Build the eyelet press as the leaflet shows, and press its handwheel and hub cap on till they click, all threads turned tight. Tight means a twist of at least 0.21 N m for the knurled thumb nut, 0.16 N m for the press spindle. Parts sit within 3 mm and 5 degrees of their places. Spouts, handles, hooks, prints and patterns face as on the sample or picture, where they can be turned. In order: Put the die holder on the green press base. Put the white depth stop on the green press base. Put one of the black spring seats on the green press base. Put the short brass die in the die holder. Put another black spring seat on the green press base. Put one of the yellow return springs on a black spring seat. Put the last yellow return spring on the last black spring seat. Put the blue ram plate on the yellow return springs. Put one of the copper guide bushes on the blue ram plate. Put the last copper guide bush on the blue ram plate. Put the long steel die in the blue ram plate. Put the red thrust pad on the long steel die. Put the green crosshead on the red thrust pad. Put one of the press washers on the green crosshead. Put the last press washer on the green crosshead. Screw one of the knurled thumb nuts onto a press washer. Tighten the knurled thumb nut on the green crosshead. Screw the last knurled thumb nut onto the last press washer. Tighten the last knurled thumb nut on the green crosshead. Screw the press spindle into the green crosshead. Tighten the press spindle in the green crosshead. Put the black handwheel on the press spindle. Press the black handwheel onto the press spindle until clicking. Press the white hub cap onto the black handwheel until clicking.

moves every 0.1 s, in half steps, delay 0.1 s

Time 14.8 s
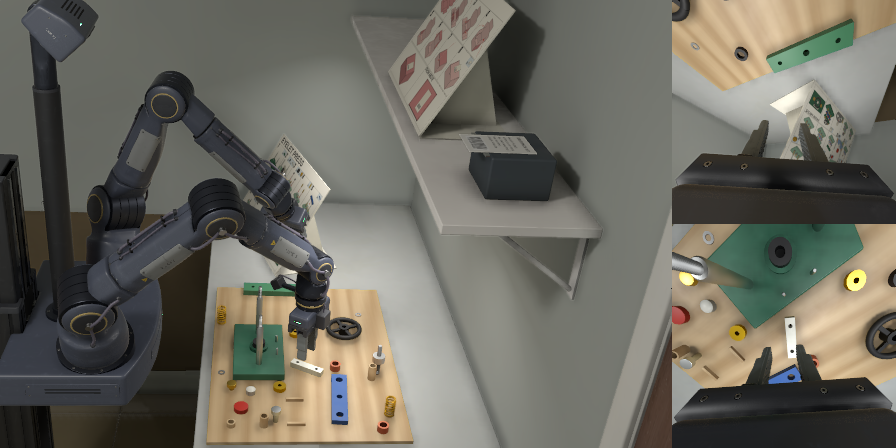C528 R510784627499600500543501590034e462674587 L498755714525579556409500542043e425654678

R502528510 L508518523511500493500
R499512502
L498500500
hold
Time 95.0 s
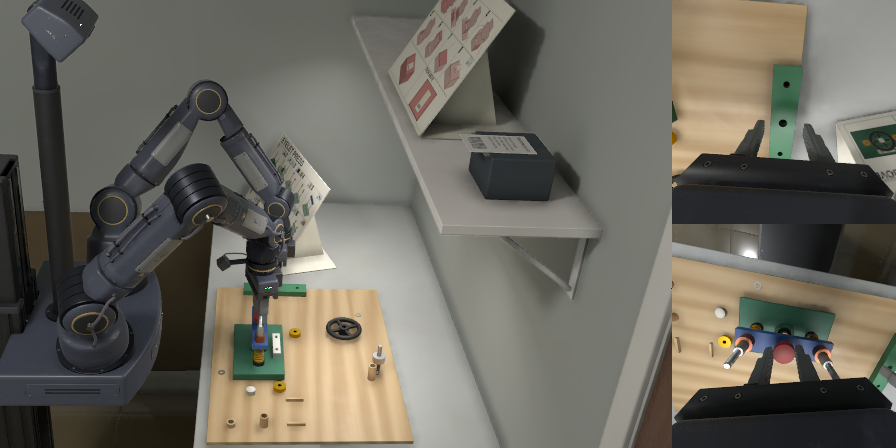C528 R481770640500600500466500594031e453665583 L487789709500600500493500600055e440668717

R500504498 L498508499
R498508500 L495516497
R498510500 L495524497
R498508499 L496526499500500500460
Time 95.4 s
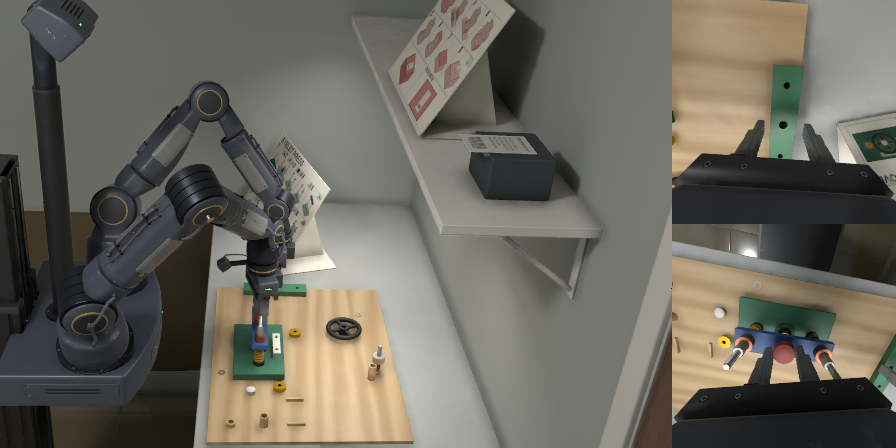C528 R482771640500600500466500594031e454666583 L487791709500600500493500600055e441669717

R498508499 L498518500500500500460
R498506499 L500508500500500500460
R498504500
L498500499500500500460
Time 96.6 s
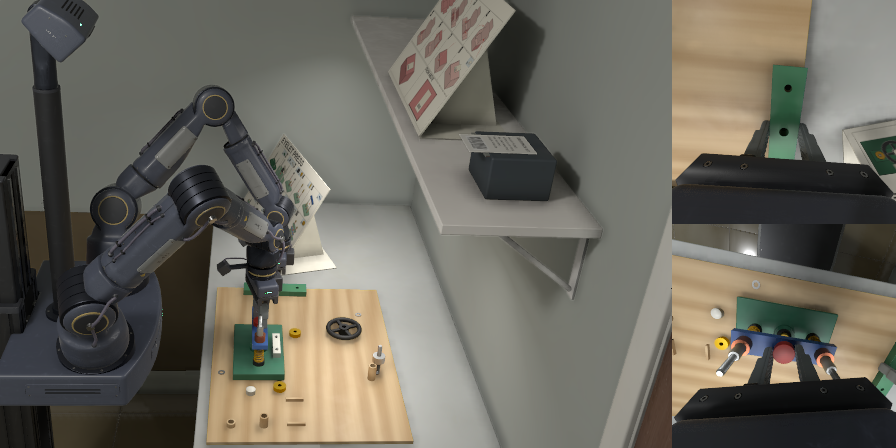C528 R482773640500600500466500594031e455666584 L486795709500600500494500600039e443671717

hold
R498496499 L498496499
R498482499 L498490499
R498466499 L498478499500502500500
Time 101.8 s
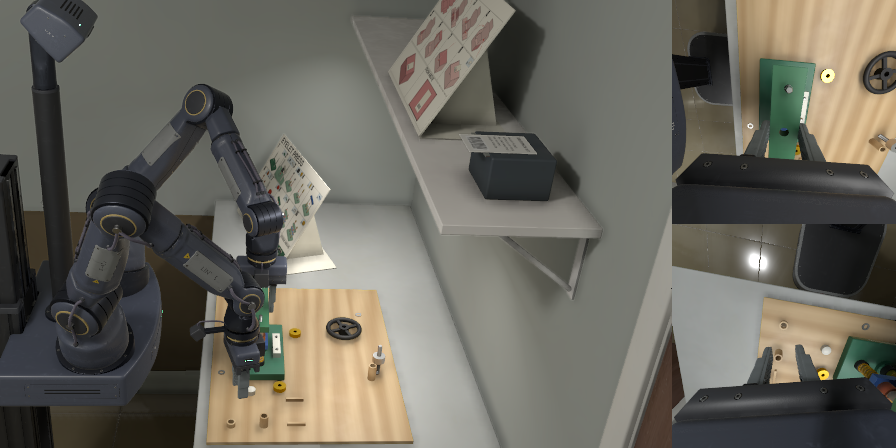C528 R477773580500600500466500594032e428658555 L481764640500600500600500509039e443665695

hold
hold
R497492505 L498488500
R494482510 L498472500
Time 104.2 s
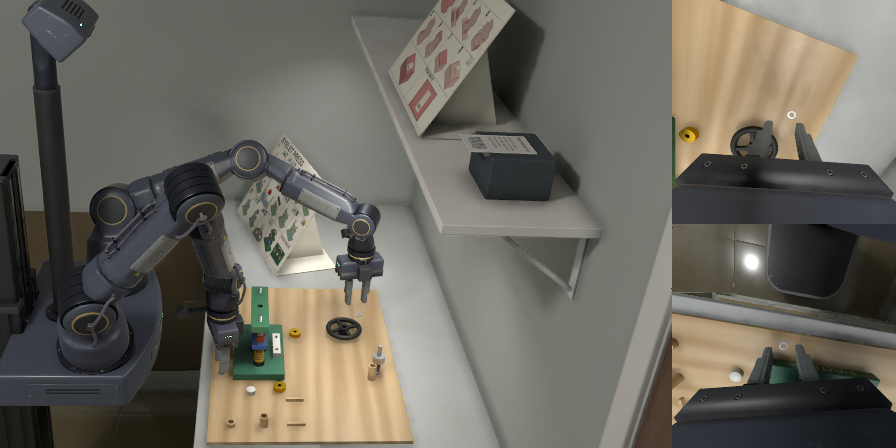C528 R462791622500600500466500594032e452664583 L540786687499600500595501532032e467700705

L508522506
L502510501
L500502500
hold
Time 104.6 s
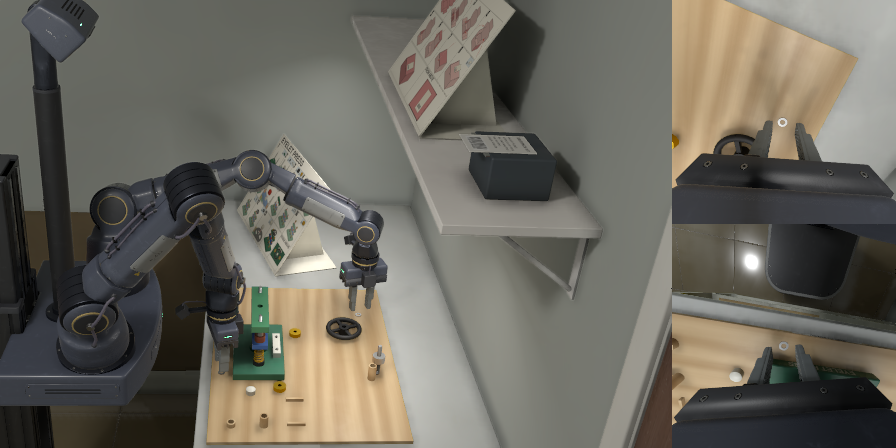C528 R462791622500600500466500594032e452664583 L542791689500600500594500534032e469706704

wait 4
L498496499
hold
hold
hold
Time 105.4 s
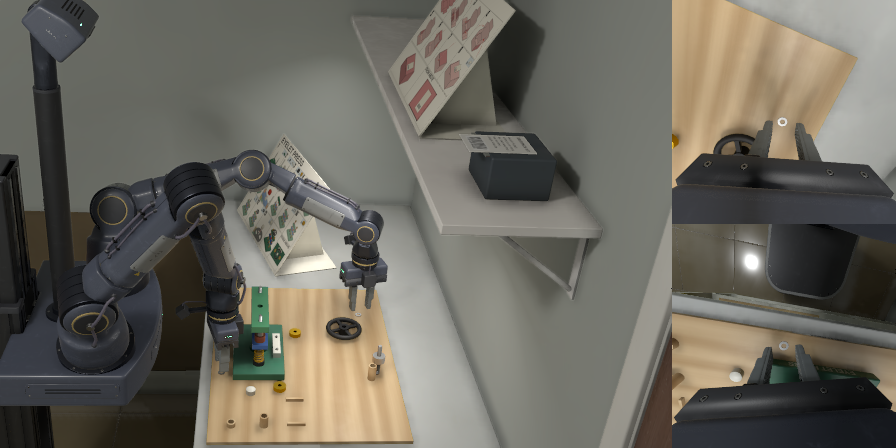C528 R462791622500600500466500594032e452664583 L542790688500600500594500534032e469706704

R498508500
R498516500
R498524500
R496524501500498500481e522518513
R498518499
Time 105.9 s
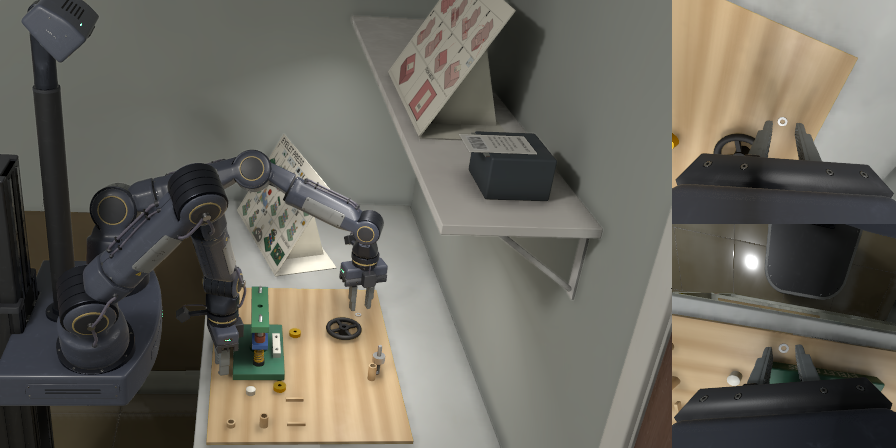C528 R462794622500600500466500594032e455667586 L542790688500600500594500534032e469706704

R498508499
hold
hold
hold
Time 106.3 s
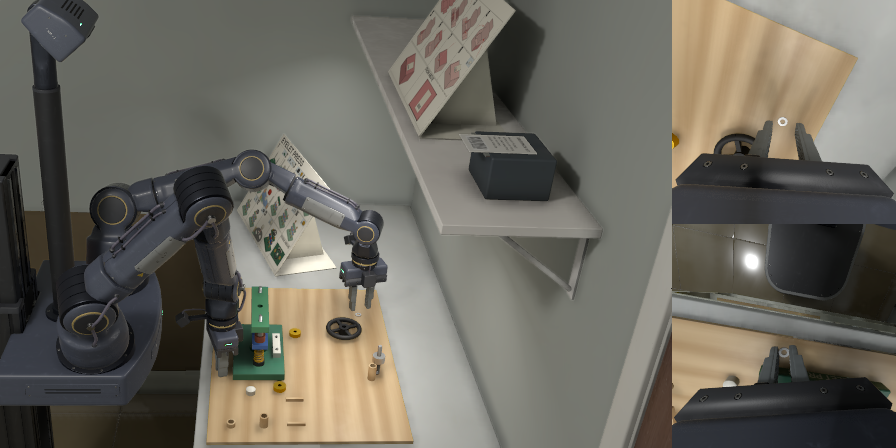C528 R462796622500600500465500594014e456667586 L542790688500600500594500534032e469706704

hold
R498488500
R498470500
R498448499
R498432499500498500500
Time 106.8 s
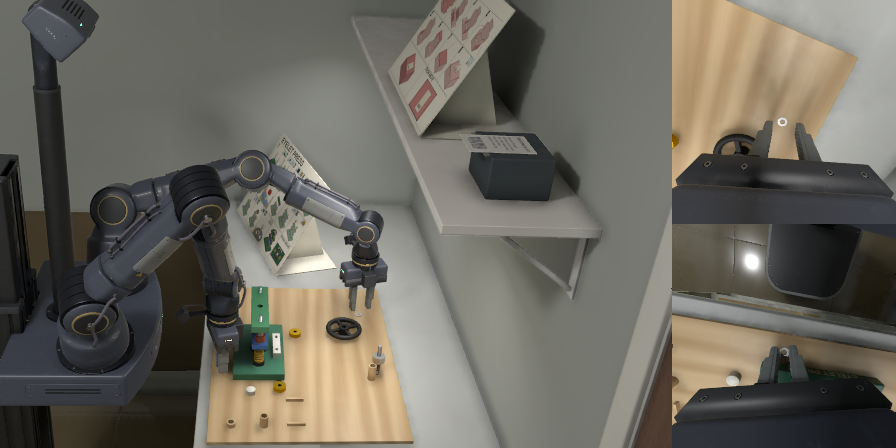C528 R462792622500600500465500594014e454666584 L542790688500600500594500534032e469706704

R502416500500486500500
R507408502500470500500
R511404503500462500500
R520406505500462500500
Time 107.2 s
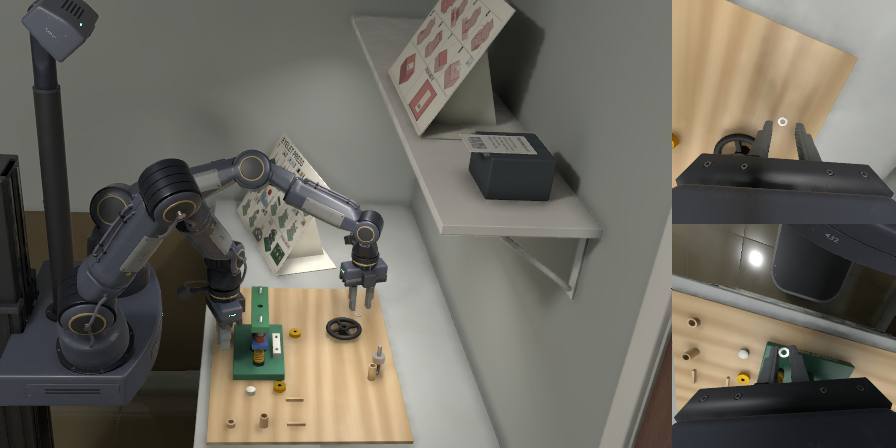C528 R463774622500600500453500588014e443659573 L542790688500600500594500534032e469706704

R531410507500462500500
R544416510500460500500
R555432513500460500500
R562448515500460500500
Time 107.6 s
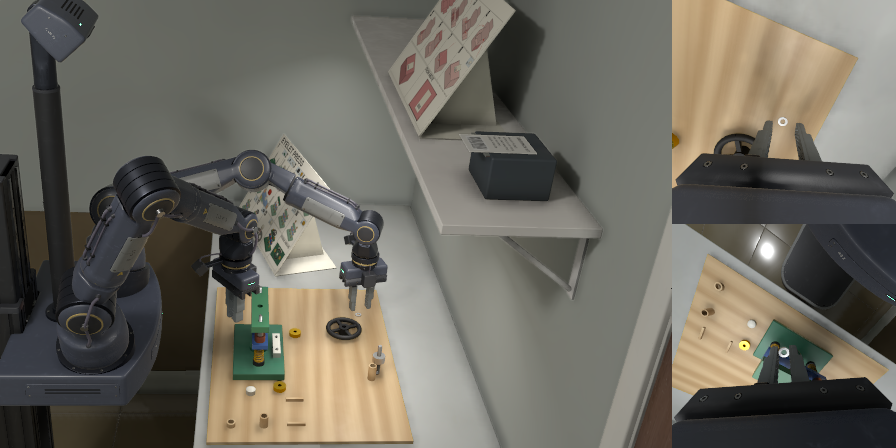C528 R470757623500600500430500572014e435656567 L542790688500600500594500534032e469706704

R557478512500462500500
R548498510500462500500
R531518507498466500500
R513522503500472498500
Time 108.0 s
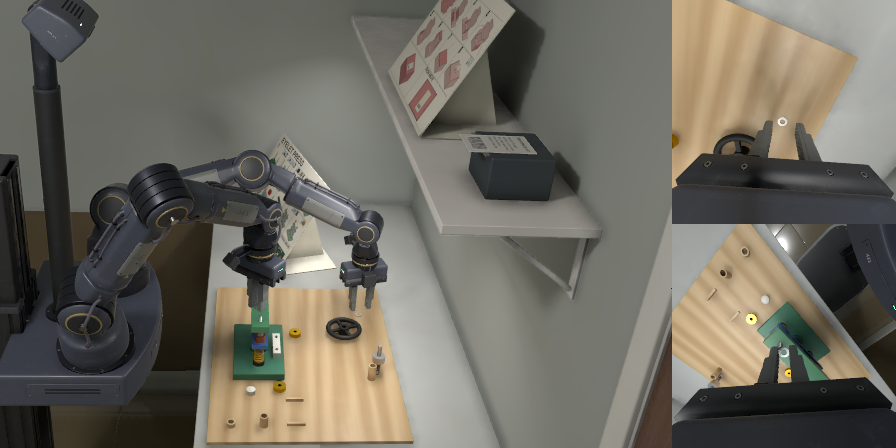C528 R481753626499600500414499551014e440659567 L542790688500600500594500534032e469706704

R502516501500484498500
R498506500
hold
hold
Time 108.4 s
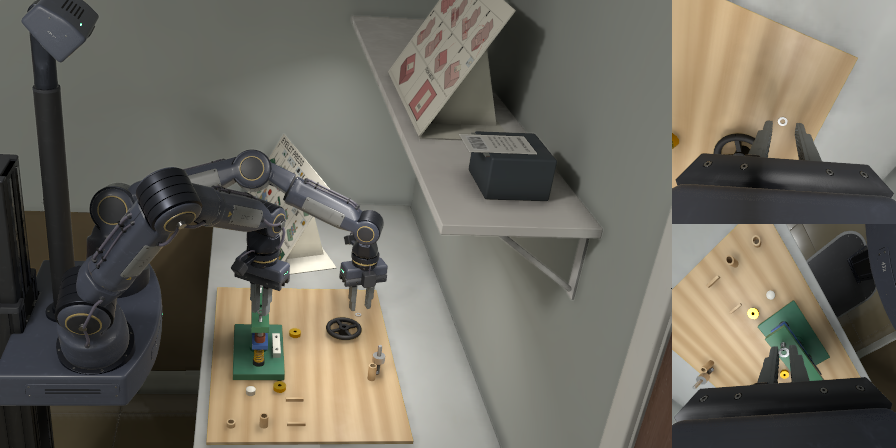C528 R483756626500600500409500542014e444661568 L542790688500600500594500534032e469706704

hold
hold
R498500499
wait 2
R498498499
hold
L496500501
R500504500 L496508499
R500510498 L494516500
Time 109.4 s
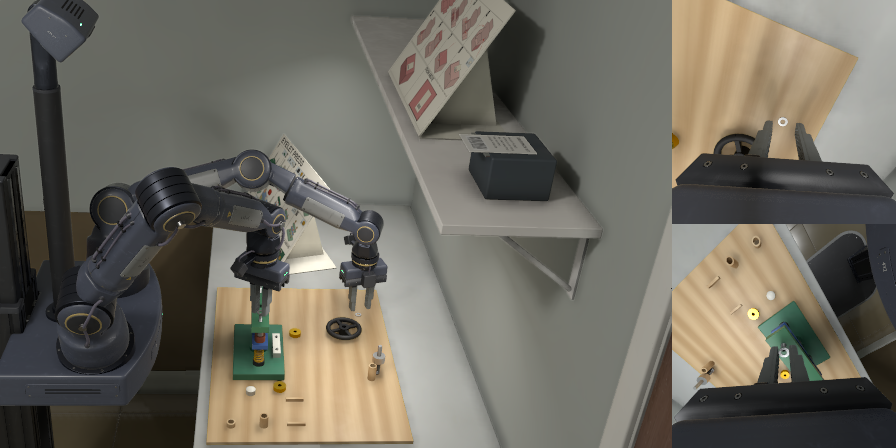C528 R482756626500600500409500542014e443661568 L542791688500600500594500534032e469706704

R500514498 L496524499
R498516499e514510497 L496524499500498500481
R498518500 L498518500
R498518500
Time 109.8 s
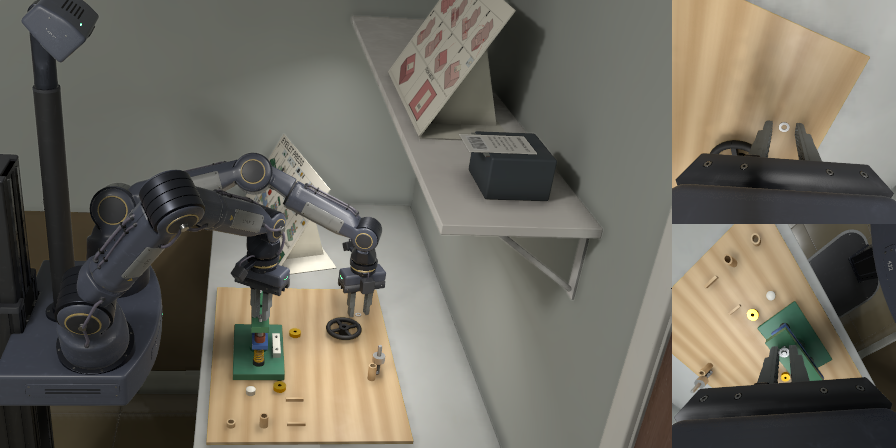C528 R483759626500600500409500542014e445662568 L541796688500600500594500535032e470708704

R498512500 L498502500
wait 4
R498500500500500500509
hold
hold
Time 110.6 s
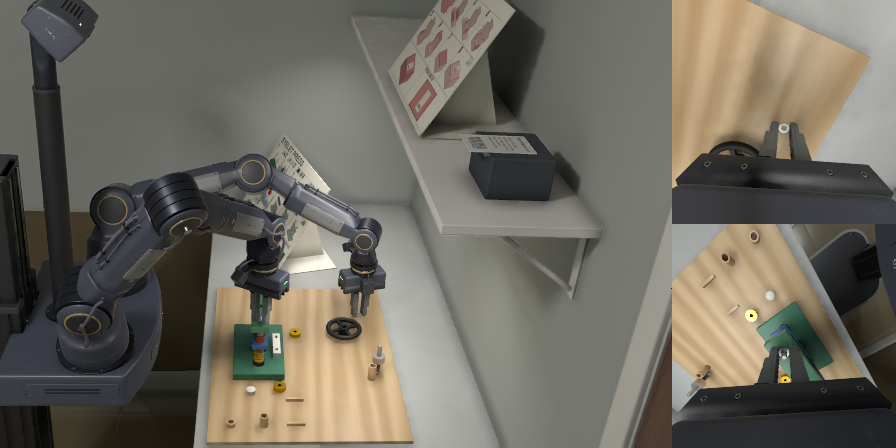C528 R483761626500600500409500542014e447663568 L542796688500600500594500535015e470709704

hold
hold
hold
R498498499 L498496499
R498492499 L498486499
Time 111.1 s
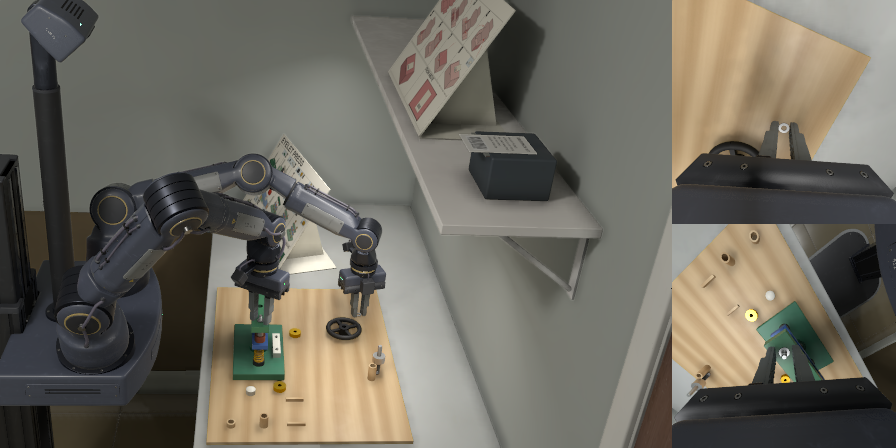C528 R483761626500600500409500542023e447663568 L542796688500600500594500535015e470709704

R498482499500492500500 L490468494
R500470498500478500500 L476452487500496500500
R504466493500468500500 L460440479502492500500
R509468487500464500500 L441434470500492500500e466424513
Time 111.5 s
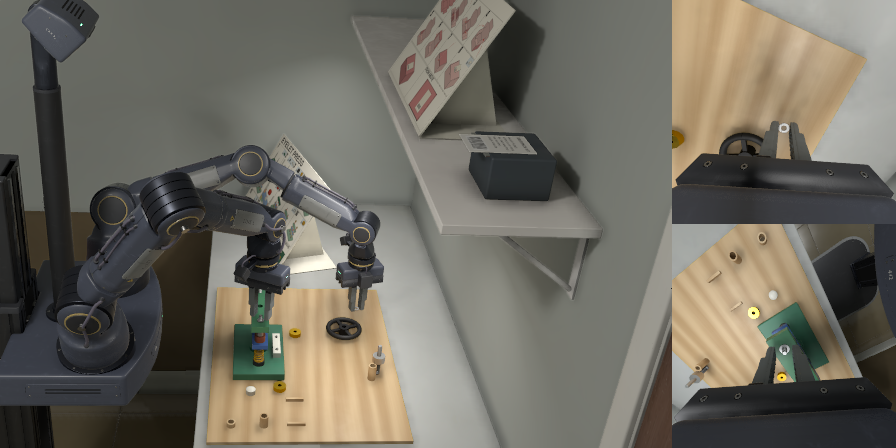C528 R483757625500600500406500533023e445662567 L539789687500600500593500537015e468703705

R514476482500462500521 L428432461500492500500e458416513
R518486475500462500500 L419434457500492500500e453418510
R523500469501464498500 L418438455500492500500
R524514465500464498500 L418442455500492500500
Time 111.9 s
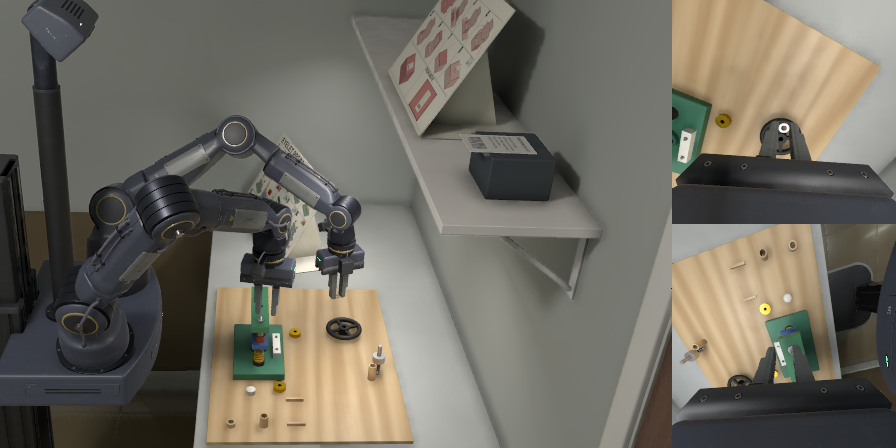C528 R486753621500600500400500507026e444662564 L524776679501600500591499542015e460686707

R526526464500462500500 L416444455500490502500
R527538466500462500500 L414446454499490502500
R525548469500464500500 L414448454499492502500
R520552472500464498500 L412450454500492500500
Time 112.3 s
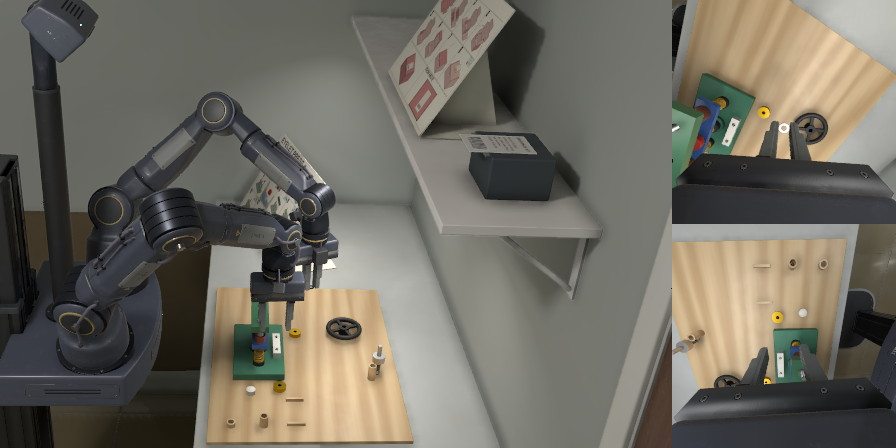C528 R492760614500600500402500481044e446666560 L508765670500600500588500548015e449672706

R515556478500464498500 L412452452500492500500
R510560483500464500500 L410456453500492500500
R508560490500464500500 L419466457500492502500
R505562495500464500500 L428478461499492502500
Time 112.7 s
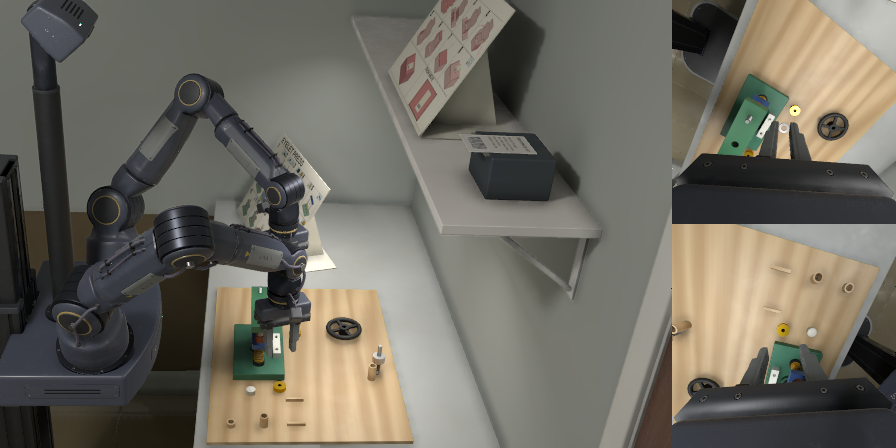C528 R495772610499600500410500456044e452672557 L490756660501600500585499553015e437662705

R501560498500472498500e533540494 L447494470499492502500
R500560498500486498500 L467508484500494500500
R498554500 L483512492500496500500
R498542500500500500500 L491508498
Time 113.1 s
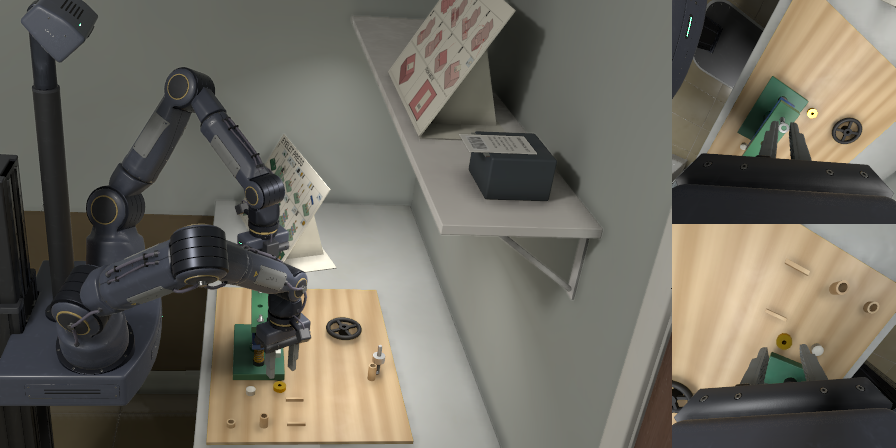C528 R496784609500600500418500442044e459680556 L480755655500600500582500557015e432658703

R499524502
R498508500
hold
hold
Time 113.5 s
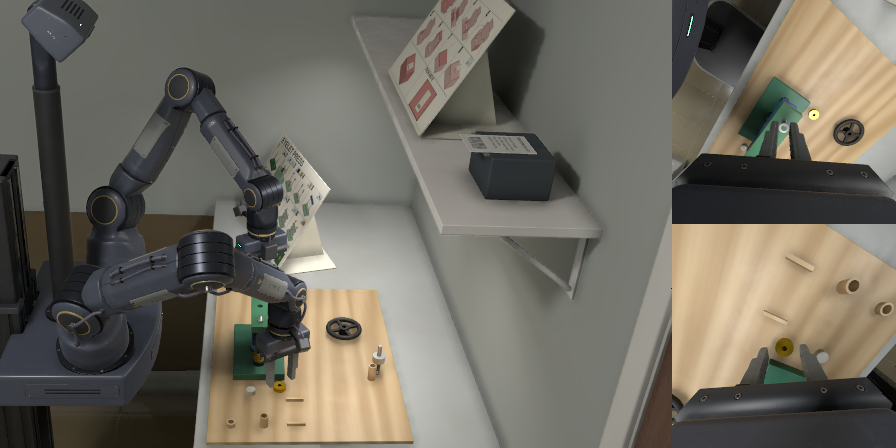C528 R496789609500600500418500442044e462683557 L480756655500600500582500557015e432658703

hold
hold
hold
L500500502
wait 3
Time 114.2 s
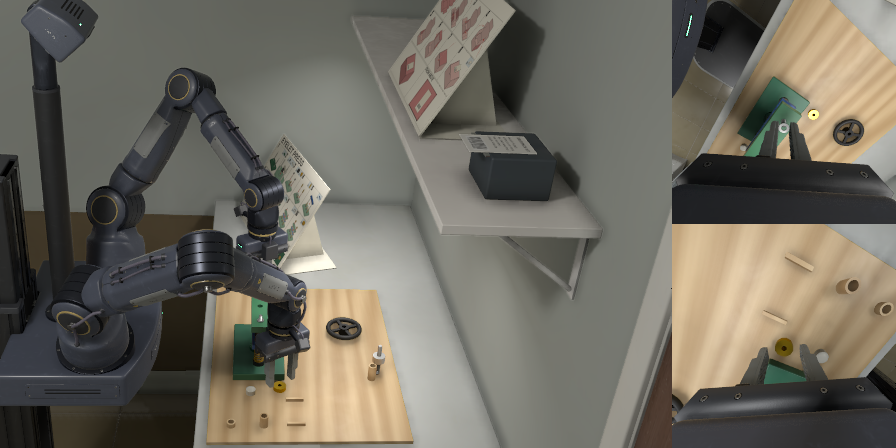C528 R496789609500600500418500442044e462683557 L480756655500600500582500557015e432658703

R498508500 L498504500
R496516501 L498510500
R496524501 L498516500
R498522500500500500460 L498518500
R498518500500500500460 L496520501
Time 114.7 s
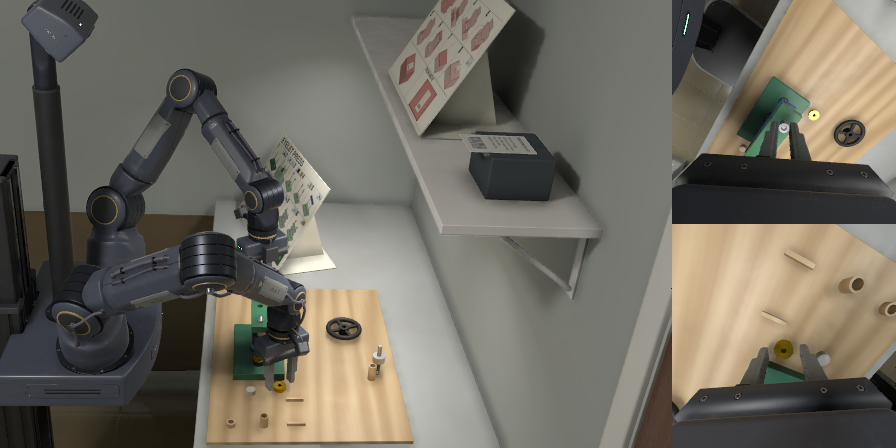C528 R496792609500600500418500442044e463684557 L480758655500600500582500557015e433659703

R498508500500500500460 L498518500
R498502500500500498466 L498512500
L498504500
R498500500500500500500
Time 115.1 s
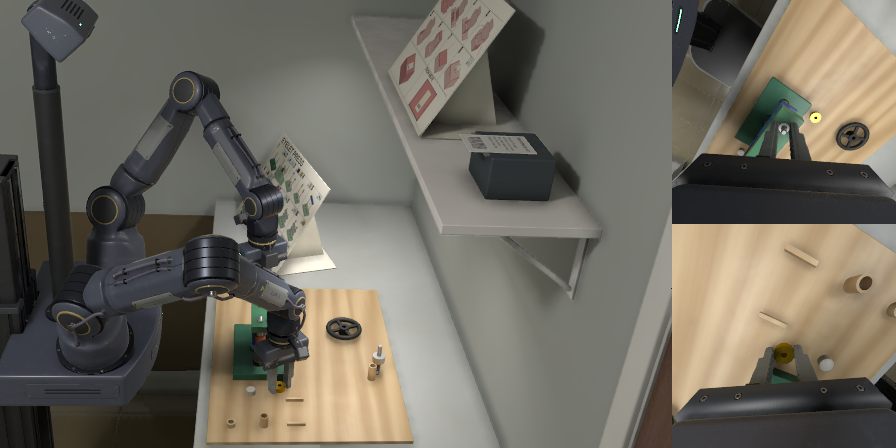C528 R496795609500600500418500442028e464686558 L480761655500600500582500557015e435659702

hold
hold
hold
L498502500500500500508
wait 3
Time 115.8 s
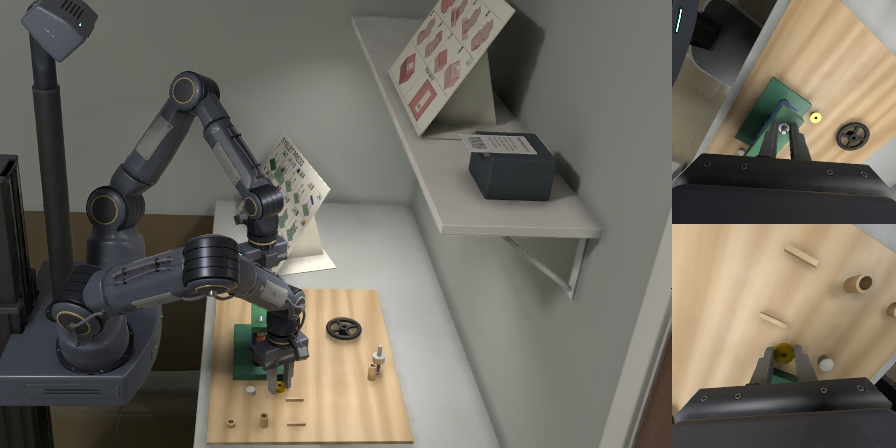C528 R496795609500600500418500442028e464686558 L480761655500600500582500557015e435659702

hold
hold
R498492500 L496498501
R498478500 L496492501
